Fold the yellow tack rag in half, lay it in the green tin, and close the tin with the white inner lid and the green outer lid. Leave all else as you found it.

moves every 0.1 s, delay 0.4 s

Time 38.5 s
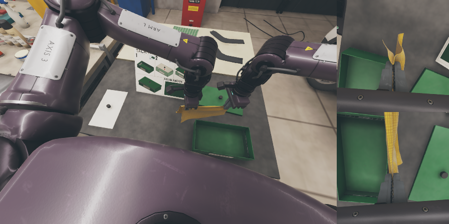C562 R571622321499600499499501600002e608525269 L523621320499600500498500600002e447527324 E515562

B499492488
hold
hold
hold
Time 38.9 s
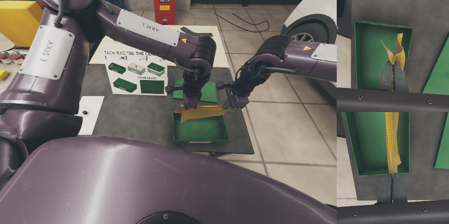C561 R570622321499600500498500600002e609525268 L522621321499600500498500600002e449527325 E515562

hold
hold
hold
hold
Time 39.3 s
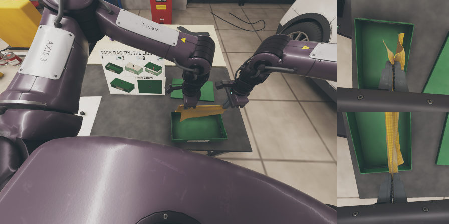C562 R571622321500600499498501600002e613525266 L523622321500600499498501600002e454527324 E515562

hold
hold
hold
hold
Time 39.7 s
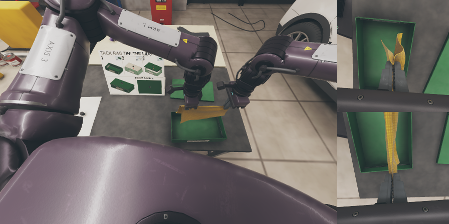C562 R572622321499600500499500600002e612525266 L523621321500600500498500600002e453527325 E515562

L500499498
hold
R498501500 L498501500
R493510503 L492511503
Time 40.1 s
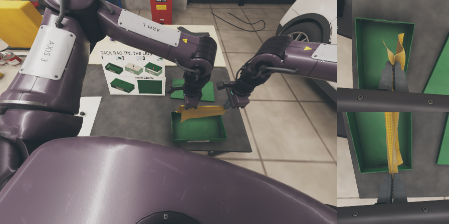C562 R572622321500600499499501600002e613525265 L523621320500600500498500600002e454527324 E515562

R489520506501500499500 L488522506
R491526510 L490527509
R496527513 L495528513
R499525517500500500500 L498525517
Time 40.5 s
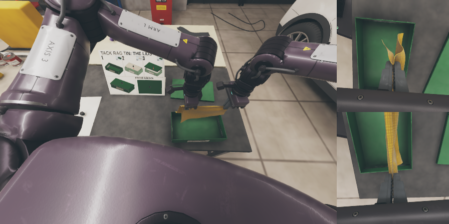C562 R571623321499600499499501600002e612525266 L523622321500600500498500600002e454527325 E515562

R500522519 L499522519
R499521516 L498521516501500500500
R499523508e490512512 L498523508e506511501
R499527493e497513505 L499528492e509514501
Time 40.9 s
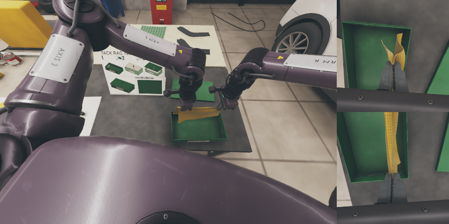C562 R569634326500600500498500600002e609530272 L520634326500600499498501600002e453533326 E515562

R500532477e504516499 L500533477
R501535467 L501535467
R501535464e514525490 L500534464
R501533464 L500533464
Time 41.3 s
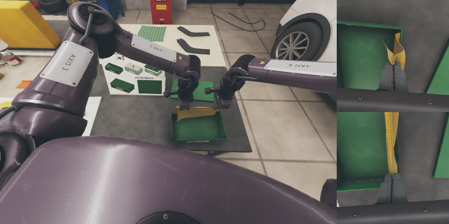C562 R569645332500600500498500600002e604536278 L520645331500600500498500600002e455538326 E515562

R501531466e514532484 L500532465e507514499
R500527469 L500527469e512521496
R500521472e509520487 L500521473e509521496
R500513478e508516488 L499514478e508515496
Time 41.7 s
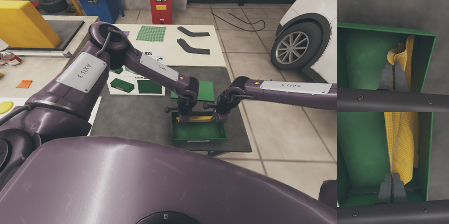C562 R569660318500600500498500600002e609544276 L520660318500600500498500600002e459548327 E515562

R500507484e506511490 L499508484e504508498
R499503491 L499503491e502504499
Le500501500
hold
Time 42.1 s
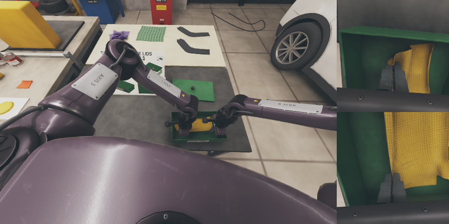C562 R569672306500600500498500600002e614555270 L521672305500600500498500600002e464558325 E515562

hold
hold
hold
L498499499
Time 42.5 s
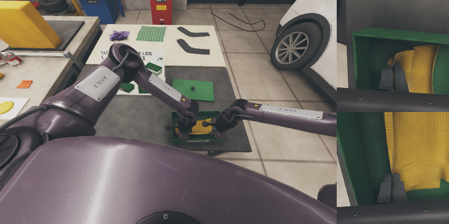C562 R569673303500600500498500600002e616558267 L521673302500600500498500600002e465560325 E515562

R498498499
L497500500
L498500500
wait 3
R499500499500500500528 L499499499500500500528
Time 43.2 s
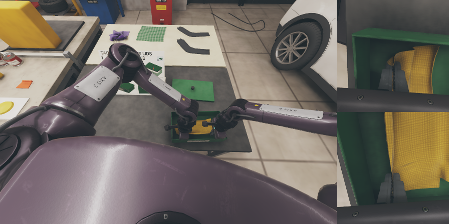C562 R569673303500600500498500600002e616558267 L520673302500600500498500600002e465560325 E515562

hold
hold
hold
hold
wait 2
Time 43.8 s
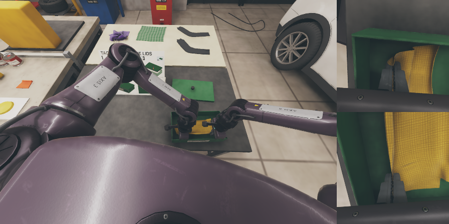C562 R569673303500600500498500600009e616558267 L520673302500600500498500600002e465560325 E515562

hold
R499490499 L499489499
R499475499 L499470499500499499500
R499462500 L495455500500498499500e488473505
R499456499 L489452501500497500500e484469505
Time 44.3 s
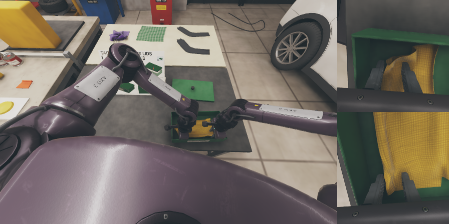C562 R569673303500600500498500600030e616558267 L520673302500600500498500600030e465560325 E515562

R498456499 L477460504500497500500
R499460500 L462474508500497500500
R499471500 L451488510500497500500
R498486499 L447496511500496501500e449490498
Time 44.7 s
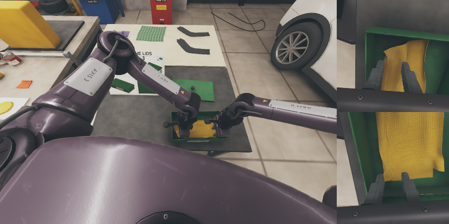C562 R569661303500600500498500600030e618554264 L519659302500600500496500600030e462553326 E515562

L447500511500496501500e450492493
Re498499502 L448503510500497500500e448494489
L448503510500497500500e445499484
L448502511500497500500e440507477
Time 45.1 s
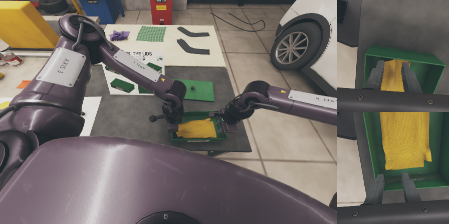C562 R569647303500600500498500600030e620546261 L502650306500600500491500600030e445544328 E515562

L447504510500497500500e438516469
L447503510500496500500e443514464
L448503511500496501500e450512460
L448503511500497501500e457510458
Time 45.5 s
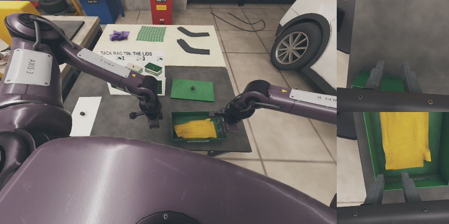C562 R569646303500600500498500600030e620545261 L480650311500600500486500599030e421542323 E515562

L447503510500497501500
L448503510500496500500
L449502511501496500500
L449503511501497500500
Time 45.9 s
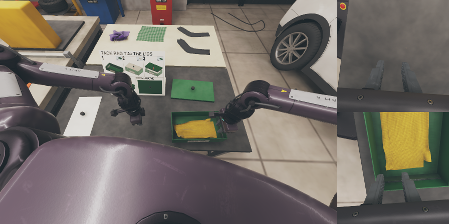C562 R569646303500600500498500600030e621545261 L457652317500600500481500598030e395548307 E515562

L449503511500497500500
L449502510500497501500
L449502510500497501500
L449503510500496501500
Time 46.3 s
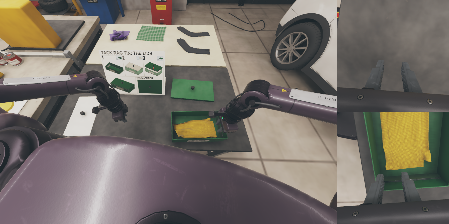C562 R569646303500600500498500600030e621545261 L434653322501600500476500597030e380549287 E515562

L449503510500496500500
L449502511501497500500
L450502510501497501500
L450502510500496501500
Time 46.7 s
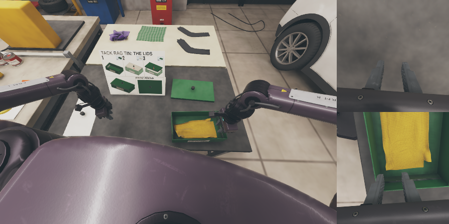C562 R569646303500600500498500600030e621545261 L411655327500600500471500596030e375551274 E515562

L450502511500496500500
L449503511500497500500
L449504510500497501500
L450505510501497501500
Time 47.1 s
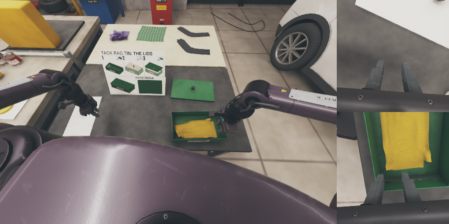C562 R569646303500600500498500600030e621545261 L388656332500600500466500594030e374550269 E515562

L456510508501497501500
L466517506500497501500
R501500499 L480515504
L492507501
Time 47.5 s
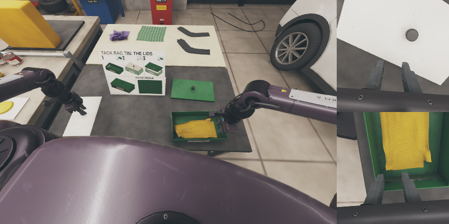C562 R569646303500600500498500600030e621545261 L366658338500600500461501592030e375550274 E515562

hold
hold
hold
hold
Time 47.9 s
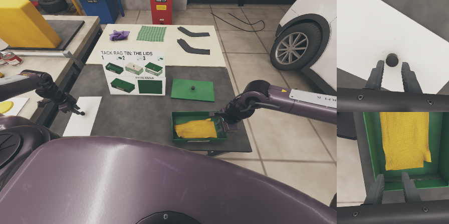C562 R570646303500600500498500600030e621545261 L353665341500600499459501591030e379553283 E515562

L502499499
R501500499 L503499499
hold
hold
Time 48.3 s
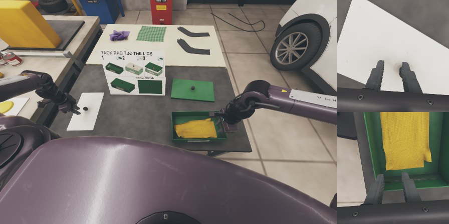C562 R569646303500600500498500600030e621545261 L352665341500600500458500591030e379553284 E515562

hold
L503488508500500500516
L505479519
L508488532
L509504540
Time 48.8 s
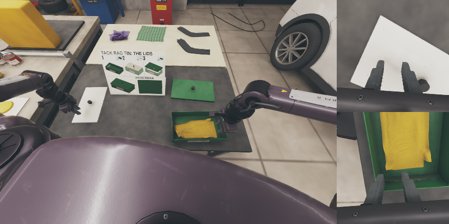C562 R570646303500600500498500600030e621545261 L353665341500600500458500591030e379553284 E515562

R501500500 L510512542500500500500
L508512536
L505506519e526515525
L502500504
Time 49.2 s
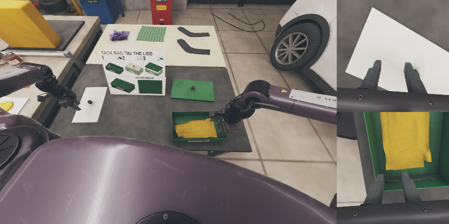C561 R570646303500600500498500600030e621545261 L355660349500600500458500591046e382553290 E515562

hold
hold
hold
L502499500
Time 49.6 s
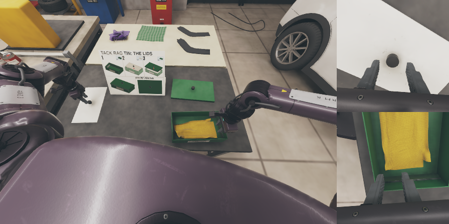C562 R569646302500600500498500600030e621545260 L358665363500600499459501591046e395561305 E515562

L503504499
L504511499
L503516498
L502516498
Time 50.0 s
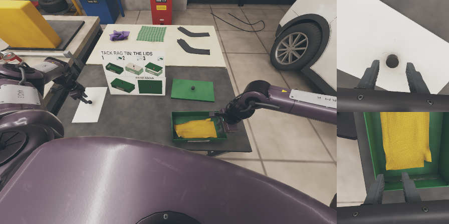C562 R570646303500600500498500600030e621545261 L358665364500600500458500591046e396561306 E515562

L501513498
L501509498
L501504498
L502500498
